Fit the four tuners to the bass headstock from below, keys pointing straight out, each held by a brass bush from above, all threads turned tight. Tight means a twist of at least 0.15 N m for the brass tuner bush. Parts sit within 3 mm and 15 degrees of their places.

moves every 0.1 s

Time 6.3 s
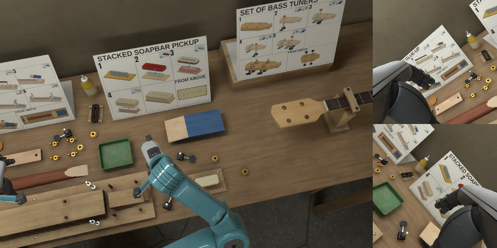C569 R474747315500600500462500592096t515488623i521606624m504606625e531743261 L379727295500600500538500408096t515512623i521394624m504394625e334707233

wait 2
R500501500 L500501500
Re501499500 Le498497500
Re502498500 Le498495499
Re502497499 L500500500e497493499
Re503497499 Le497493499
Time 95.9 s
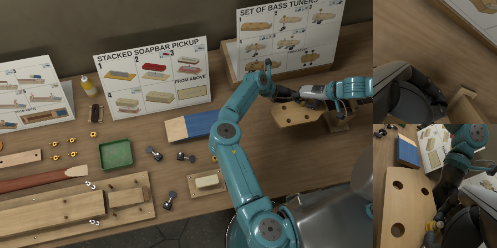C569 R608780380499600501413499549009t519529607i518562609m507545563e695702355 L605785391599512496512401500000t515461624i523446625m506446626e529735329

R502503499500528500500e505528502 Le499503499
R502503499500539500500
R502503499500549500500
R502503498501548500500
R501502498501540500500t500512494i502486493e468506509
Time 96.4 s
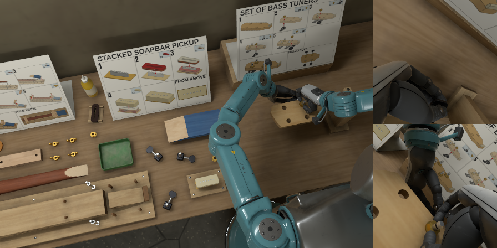C569 R609780380500600501466499594009t518529607i518562609m507545562e689713358 L605785391599512496512401500000t515461624i523446625m506447626e528736329

R501502499501524500500t500504498i501495498
R501501499t500499500i501500500
Rt500498500i500501500
Rt500497500i500502500
Rt499497500i499503500
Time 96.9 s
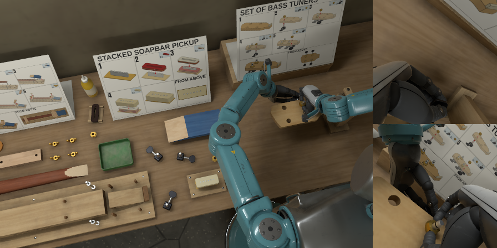C569 R609780380500600502487498599011t519528607i518563608m507545562e683713359 L605785391599512496512401500000t515461624i523446625m506447626e528736329

Rt499495500i499505500
Rt499495500i499506500
R500500500500498500500
R500500500501487501500
R499499501501474501500t500502500m499498512
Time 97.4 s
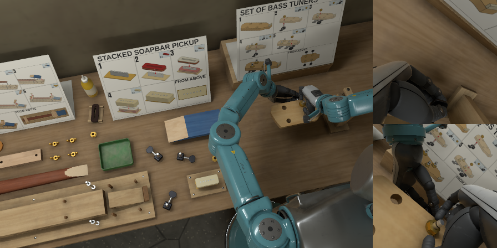C569 R609780380500600503479497598019t518523607i517569608m507545562e685713359 L605785391599512496512401500000t515461624i523446625m506447626e528736329

R500500501501463501500t499503499i500497499e529494491
R500500501502456501500t500507498i501493497m500499507
R500500500502453502500t500510497i502489496m500501498
R499500500501455502500t500501500i500501500m500501502e514479492
R499500500500463502500i499504501m500500502
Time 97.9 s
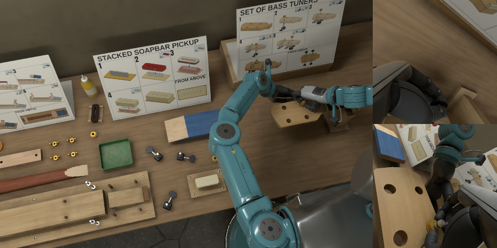C569 R609780380496600503417495556008t518531605i518564606m506544571e698708354 L605785391599512496512401500000t515461624i523446625m506447626e529735329

R500499500500471502500t500495502i499505502
R500500502501476502500m500500502
R499500502501477502500i500500501e505520501
R498500501500473501500i500499500e507541502
R500500500500469501500
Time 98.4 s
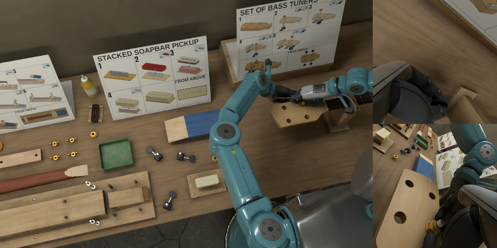C569 R608780380493600501401493511015t518526606i517568608m506543574e698711354 L605785391599512496512401500000t515461624i523446625m506447625e529736329

R500500501500465502500t499500500
R499500500499460503500
R499501499499457503500t500504500i501496500
R499503499499460502500t501505500i501494500
R499504499500468501500
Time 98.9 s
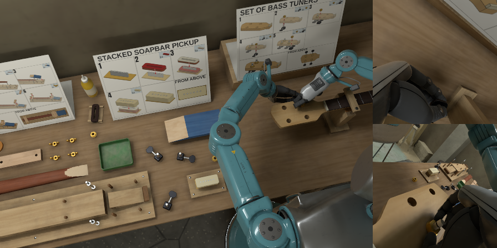C569 R608780380490599493418488445010t518529606i518565608m506543574e686725358 L605785391599512496512401500000t515461624i523446625m506447625e529735329

R499504499500482501500i500494499
Ri500500499
R500504500500500499500t499498500i500498499
R500504500501502498500t500507497i502490495m500500498
R500503500501506499500t501515493i504482490m500500497
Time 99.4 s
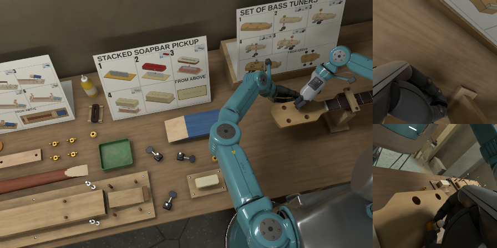C569 R607780380490599491427487433007t518530605i518561608m506543574e681726359 L605785391599512496512401500000t515461624i523446625m506447625e529736329

R501503500501510499500t502520491i505480487m500500497
R501503500500513499500t502520490m500500497e515496497
R501503501500515499500t503521489i505478486m500500497
R501503501500516500500m500500497
R501503501500517500500m500500497
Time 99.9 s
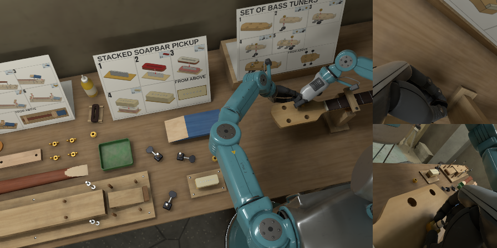C569 R608780380489599494413487452006t517532606i518562608m506543569e689725357 L605785391599512496512401500000t515461624i523446625m506447626e529735329

R501504501500517500500
R501504500500517500500i505477485m500500497
R501504500500517500500
R501504500500516499500m500500497e512491496
R501504501500516499500e510488497
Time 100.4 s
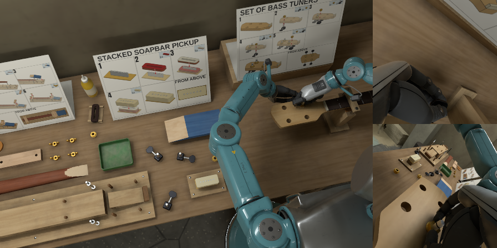C569 R608780380488599497403487479006t517532606i518562609m506544565e697722355 L605785391599512496512401500000t515461624i523446625m506447626e529735329

R501504501500517499500
R501504501500517500500m500501499
R501504501501517500500
R501504501501517500500
R501504501500517500500
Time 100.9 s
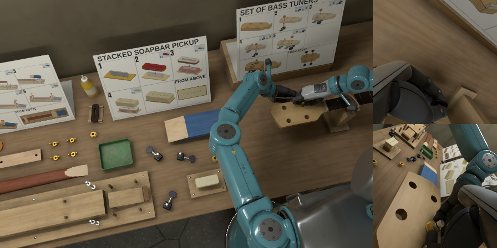C569 R608780380488599502401488508006t517532606i518562609m506544563e701715353 L605785391599512496512401500000t516461624i523446625m506447626e529736329

R502504501499516500500 Lt500485494m499509496
R502504501500517500500
R502505500500518500500
R502505500500519500500
R502505500499521500500
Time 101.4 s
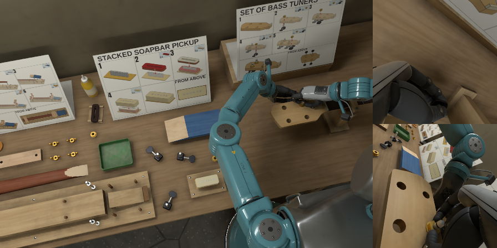C569 R608780380489599505408488538006t517532606i518562609m506544563e701709353 L605785391599512496512401500000t515461624i523446625m506446626e529736329

R502505500499522500500
R502505500500522500500
R502504500500523500500
R502504500500523500500e494512503
R502504501500522500500t505521488m500501499e489507505
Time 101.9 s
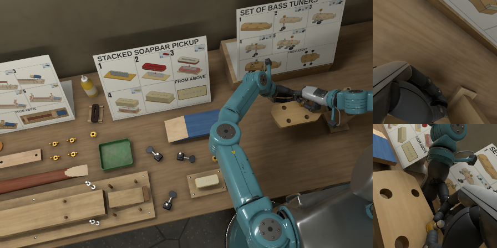C569 R608780380492599509430488570006t516532606i518562609m506544563e700717354 L605785391599512496512401500000t515461624i523446625m506447626e529735329

R502504501500522500500
R502504501500523500500
R503504500500523501500
R503504500500522501500
R503505501500520500500
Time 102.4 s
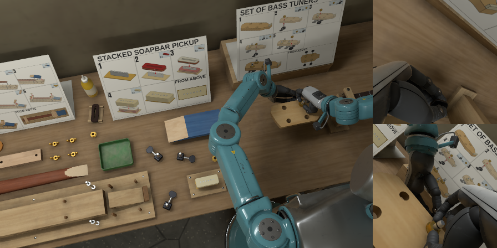C569 R608779380495599511461488591007t515532606i519562609m506545562e692720357 L605785391599512496512401500000t515461624i523446625m506447626e529736329

R503504501500517500500t505514493i502484491
R503503501500511500500t502504498i500496498
R504503501t502499500i500501500
Rt502498500
R502502501t500497501i500502500
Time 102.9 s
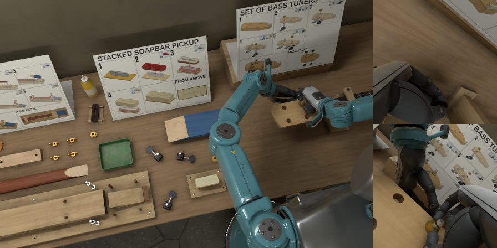C569 R609780380497599511475488596008t516531606i519564609m506545562e688722358 L605785391599512496512401500000t515461624i523446625m506447626e529736329

Rt499496501i500502500e499496500
Rt499494502i499505499m500499503
Rt500493502m500498507
Rt501493501i499502499m500498507
R499500499t501492501i499502499m500499507 Lt501490497i499503499m500506497
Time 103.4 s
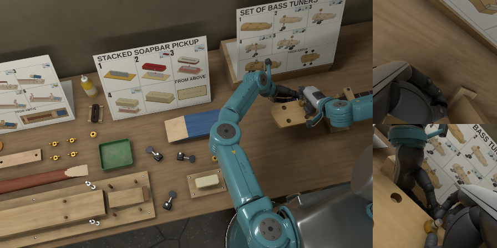C569 R609780380497599511476488596014t515527606i518568608m506543568e688721358 L605785391599512496512401500000t515462624i523446625m506447626e529735329

R499495498t502492501m500500505 Lt500498499i500501499m500501499
R499488499501498500500m500500504 Lt500501500i500499500m500499500
R499479500501495500500t501500500 Lt500501500i500498500m500498500
R500474500499489500500t500504500 L499500500t500501500i500497500m500498500
R500475500498480500500 L495500499t500502500i500497500m500497500
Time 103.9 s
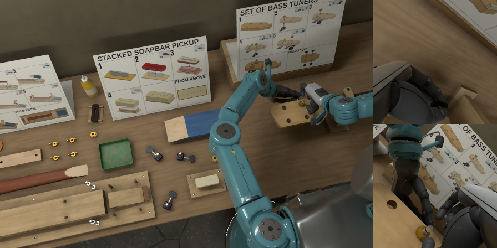C569 R609772380497599511468489594020t517521607i517570608m506543574e691716357 L605785391599512496512401500004t515464624i523444625m506445626e529735329

R500477501497472499500t500503500 L488500498t500507500i500493500m500491500
R500480501497469499500e525482489 L479500496t500508500i500493501
R500481501498472499500 L471496496t500505500i500494500
R500486501499480499500 L464486498500499500500
R500492500499488500500 L465475499500497500500t500501500i500498500m500498500
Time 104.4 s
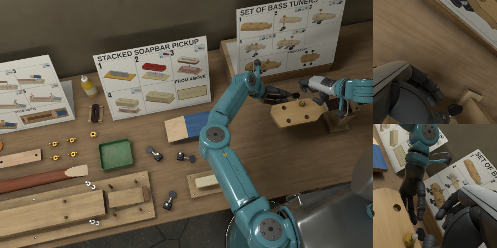C569 R609762380496600505429493570018t517524607i517570608m506543574e701709353 L593782389599512497512401500020t515471624i523437625m506436626e519734326

L476464496500495500500
L484461487500493500500
R500500500500500500500 L481474472500492500500
L473489459500492500500e452485463
L468497451500492500500e452487454
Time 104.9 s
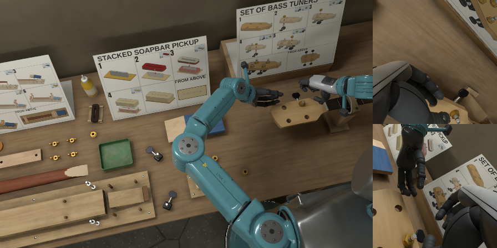C569 R609761380495600504426493567017t517524607i517570608m506543574e702708352 L580768379599512510512401502022t515472624i523435625m506434626e498724313

L467499449500492500500e456491448
L468500449500492500500e462493445
L468501449500492500500e467494441
L467500449500492499500e473495437
L469500451500491499500
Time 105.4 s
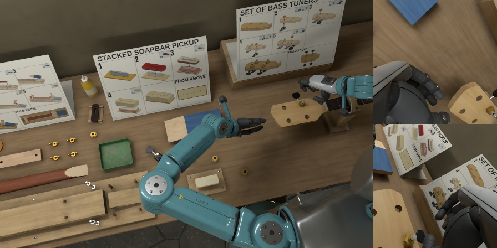C569 R609761380495600504426493567017t517524607i517570608m506543574e702709352 L563768353596512527512401503022t515472624i523435625m506434626e479720283

L474500458500489500500
L481501468499489500500
L490500483499493500500
hold
hold
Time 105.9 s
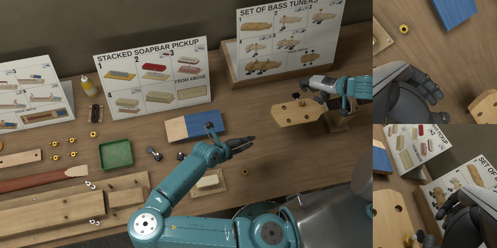C569 R609761380495600504426493567017t517524607i517570608m506543574e702708352 L554768339590512541511401505022t515472624i523435625m506434626e475719262

hold
B500502500
B501507500
B502517500
B503527500
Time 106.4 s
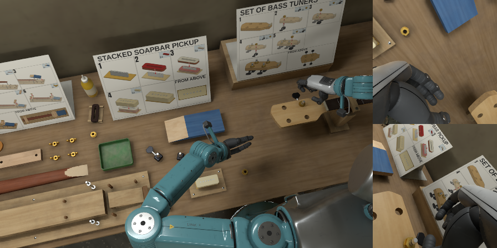C569 R606761380495600504426493567017t517524607i517570608m506543574e698708352 L551768339591513540511401505022t515472624i523435625m506434626e472719262

B504537500
B505546500
B506553500
B506558501
B507562501
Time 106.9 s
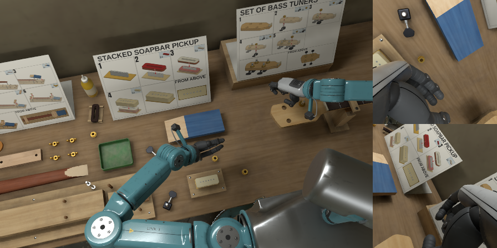C569 R579761377495600504426493566017t517524607i517570608m506543574e672708349 L524768336591512540511401505022t515472624i523435625m506434626e446719259

B507564500
B507565500
B507564500
B507561500
B506557500
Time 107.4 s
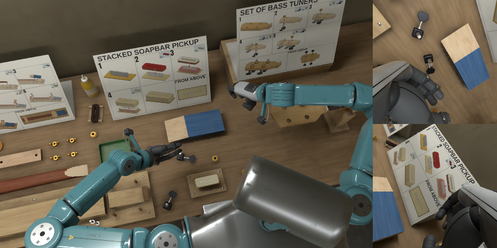C569 R543761373495600504426494566017t517524607i517570608m506543574e636708346 L488768332591512541511401505022t515472624i523435625m506434626e410719255

B505551501
B505543501
B504535500
B503526500
B502515500
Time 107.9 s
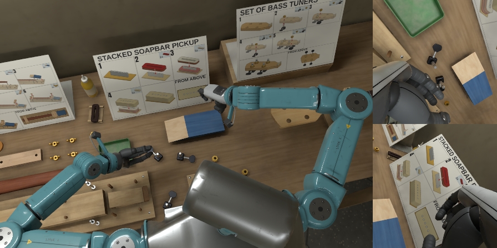C569 R520761371495600504425494566017t517524607i517570608m506543574e613708343 L465768330591512541511401505022t515472624i523435625m506434626e387719253

hold
hold
hold
hold
hold
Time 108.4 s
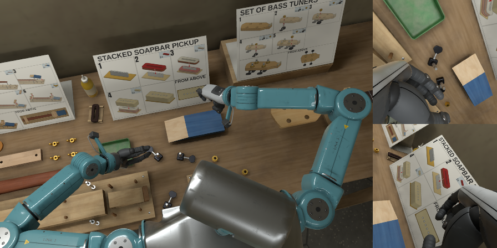C569 R520761371495600504425494566017t517524607i517570608m506543574e613708343 L465768330591512541511401505022t515472624i523435625m506434626e386719253

hold
hold
Ri500500501
Rt500498503i500504507m500500506
Rt501488514i501516516m499505524
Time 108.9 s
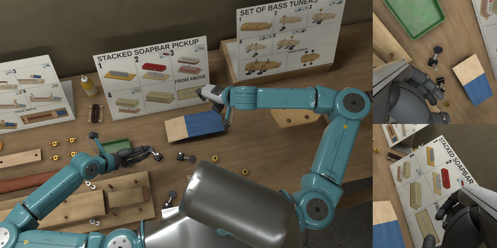C569 R519761371495600504425494566018t517524607i517571610m506543575e612708343 L465768330591512541511401505022t515472624i523435625m506434626e386719253

Rt501475517i502528516m499528544
Rt499470513i506527510m500552545
Rt500475504i506519501m500558527
Rt498487500i505509499m502536508
Rt498494498m501519499
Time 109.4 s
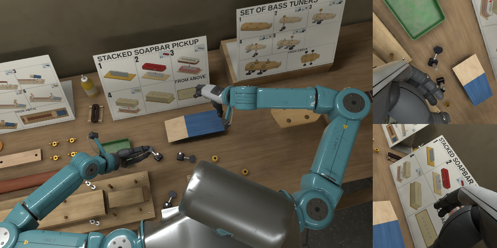C569 R519761371495600504425494566096t517490624i523605625m506600626e612708343 L465768330591512541511401505022t515472624i523435625m506434626e386719253

Rt498498499
Rm500504500
hold
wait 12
R500500500500499500500t500502501i500499500 L499500500
R498502498500495500500t500512502i500494501m500494500 L496500500t500501500i500498500m500499499
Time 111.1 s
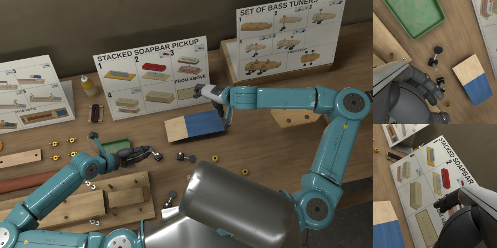C569 R519761371495600504425494566096t515488623i524604625m506606625e612708343 L465768330591512541511401505022t515472624i523435625m506434626e386719252

R495505494500490500500t500517501i500489500m500488500 L492500499
R491510489500481499500m500488500 L494500499
R488514485499472499500t500510499m500488500
R485516483499467499500t500510500i500494499m500488500
R484517483500465500500i500489500m500488500
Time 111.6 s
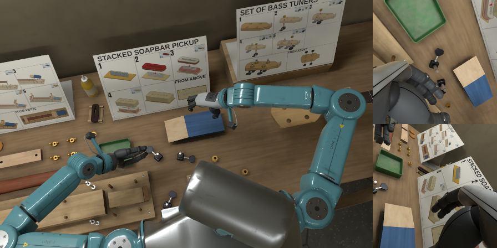C569 R514767365496600502405495532068t515508624i523591625m506590625e610711345 L462768330591512541511401505024t515472624i523433625m506434625e386719251

R484517482500464500500t500507500i500487500m500488500
R484517481500464499500t500504500i500488500m500490500
R483517481500464499500t500503500i500495500m500495500
R483518481500464499500t500503500i500496500m500497500e470519508
R484518481501463499500t500503500e466517507
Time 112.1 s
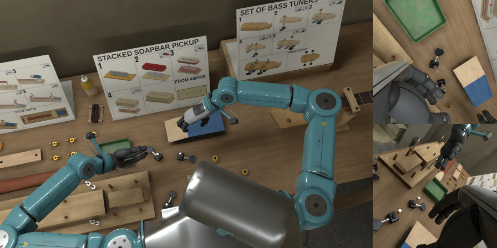C569 R506776354497600499405497468047t516515624i523577625m506577625e597721349 L463768330591512541511401505024t515472624i523433625m506434625e386719251

R484517481501463500500m500498500e461516506
R484517481501464500500t500511498i500494499m500493498
R484517481501464499500t500502500i500499500m500499500
R484517481501464499500i500501500m500501500
R484518481501465500500
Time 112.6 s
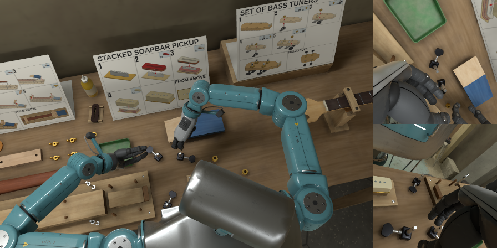C569 R497785344499600498446498416038t515521624i523574625m506574625e575729350 L463768330591512541511401505024t515472624i523433625m506434625e386719251

R485520483501469500500e457508493
R488523486502475500500t500499500
R494524492501485500500
R498522497
R500513500
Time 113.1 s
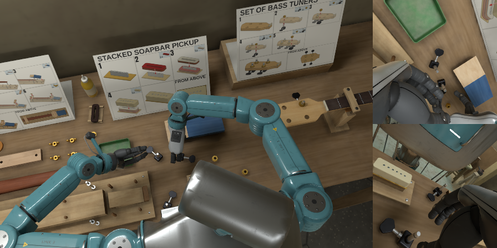C569 R492797338500600499480499402041t515519624i523575625m506575625e560735346 L462768330591512541511401505024t515472624i523433625m506434625e386719251

hold
R500500501501500500500
hold
R500501500
R501505500
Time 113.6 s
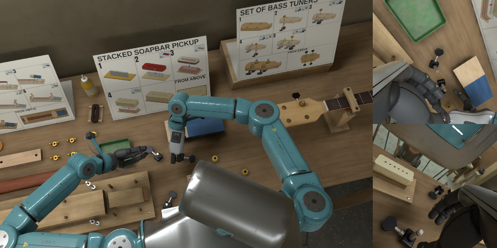C569 R492798339500600500480500402041t515519624i523575625m506575625e560736346 L462768330591512541511401505024t515472624i523433626m506434625e386719251

R502511500
R503519500500499500500
R503525499
R502527499
R501524500e495510495
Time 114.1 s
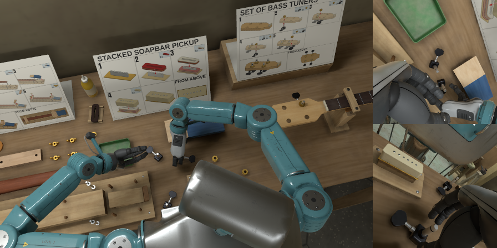C569 R494808338500600500481500402041t515519624i523575625m506575625e559742344 L462768330591512541511401505024t515472624i523433626m506434625e386719251

R500518500e495506496
R500512500
hold
hold
R500500500
Rt500505500i500496500m500495500
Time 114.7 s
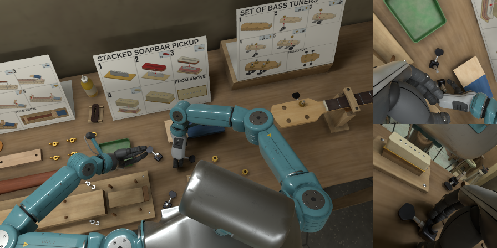C569 R494814338500600500481500402041t515519624i523575625m506575625e558744343 L462768330591512541511401505024t515472624i523433625m506434625e386719251

hold
Ri500496500
Rt500504500i500496500m500495500
Rt500503500i500496500
Rt500503500i500496500m500495500
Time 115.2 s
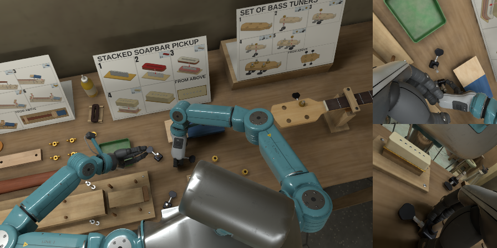C569 R494814338500600500481500402029t515525624i523569625m506568625e558744343 L462768330591512541511401505024t515472624i523433625m506434625e386719251

Rt500504500i500496500m501500500
Rt499500500i501500500
Rt500509498i500496499m500496498
Rt501519495i499492498m499490497
Rt503526491i498488496m499487495
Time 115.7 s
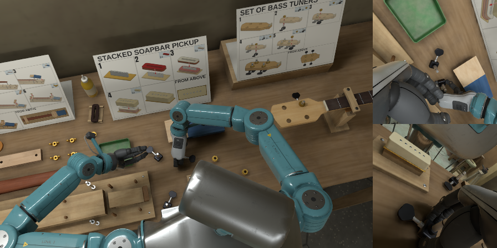C569 R494814338500600500481500402026t515526624i524567625m507567625e558744343 L462768330591512541511401505024t515472624i523433625m506434625e386719251

hold
Ri498487496m499487495
hold
Rt502524492
hold
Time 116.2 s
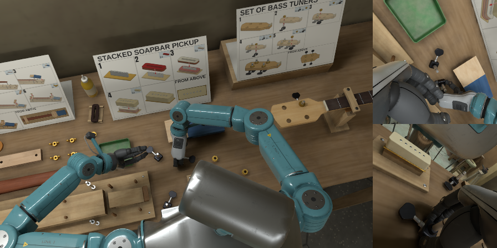C569 R494814338500600500481500402024t516527624i523567625m506566625e558744343 L462768330591512541511401505024t515472624i523433625m506434625e386719251

hold
R500494500
R500486500
R498471501500503500500
R495458502500508500500
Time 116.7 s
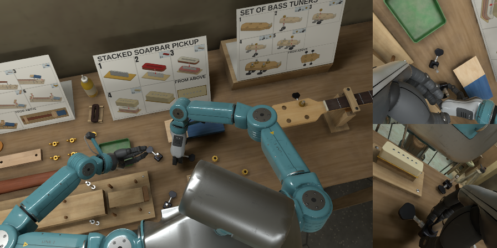C569 R493805339500600500478500402024t516527624i523567625m506566625e559741344 L462768330591512541511401505024t515472624i523433626m506434625e386719251

R488455505500518500500e512475511
R482460508500528499500
R478463509499534500500
R477463509499536500500
R477463509499537500500
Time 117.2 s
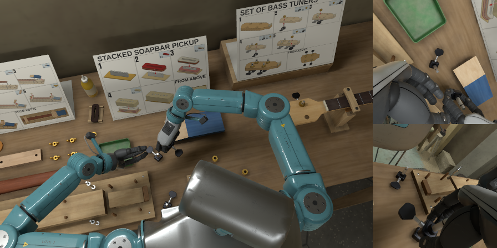C569 R483784343501600500430500428024t516527624i523567625m506566625e566729349 L463768330591512541511401505024t515472624i523433625m506434625e386719251

R476463508500536500500e505469505
R477465508500535500500e502465503
R480467508500532501500e500466501
R485475506500524501500e497475500
R491485503499515500500e497482499
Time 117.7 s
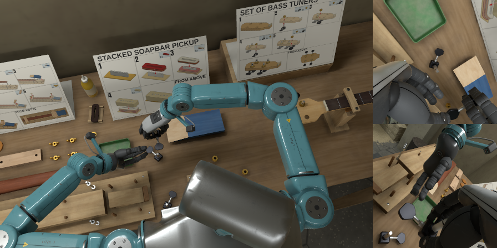C569 R473768346500600500403500475024t516527624i523567625m506566625e566713350 L463768330591512541511401505024t515472624i523433626m506434625e386719251

R495493502499508500500
Rt501524492m500488496
hold
hold
Rt501523493i499488497 L505500504500501500500
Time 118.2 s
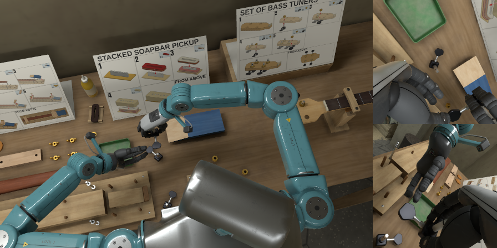C569 R472767347500600500402500479024t515527624i523567625m506567625e566711350 L463768330591512541511401505024t515472624i523433625m506434625e386719251

Rt501520494i499489497m500489496 L512500507500502500500t500497500i500503500m500502500
Rt500519494i499490497m500490496 L516501509500503500500i500502500m500501500
Rt500518495i499491498m500491497 L518502509499502500500t501492498i500504499m500503499
Rt501517495 L517502507t500499500i500501500m500499500
Ri499492498 L514501505t500495499i500503499m500502499
